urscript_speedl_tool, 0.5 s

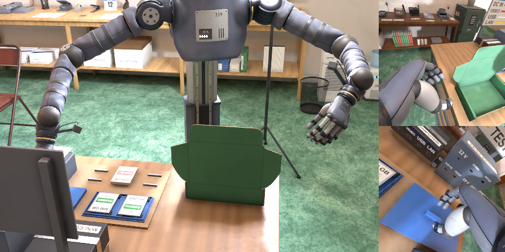R -468 771 1121, 0 100 0, -16 0 -99, 37, tips 15 21 124, 24 73 126, 6 73 125, -10 40 66, -21 40 59. L 360 600 1143, -66 74 12, 18 0 98, 50, tips 15 -14 124, 21 -79 125, 4 -79 126, -12 -80 122, -27 -82 109. Camera 836, -1 45 89, 100 2 0

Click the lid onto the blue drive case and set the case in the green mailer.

speedl(in_tool([-0.004, -0.004, 0.017, 0.00, 0.01, 0.03]), a=5) # right
rq_move(204) # right
set_thumb([0.000, 0.023, 0.002]) # right
set_index([0.000, -0.028, 0.001]) # right
set_middle([0.000, -0.023, 0.002]) # right
set_ring([0.000, 0.000, 0.000]) # right
set_little([0.000, 0.000, 0.000]) # right
speedl(in_tool([0.000, 0.000, 0.000, 0.00, 0.00, 0.00]), a=5) # left
rq_move(122) # left
set_thumb([0.000, 0.000, 0.000]) # left
set_index([0.000, 0.000, 0.000]) # left
set_middle([0.000, 0.000, 0.000]) # left
set_ring([0.000, 0.000, 0.000]) # left
set_little([0.000, 0.000, 0.000]) # left
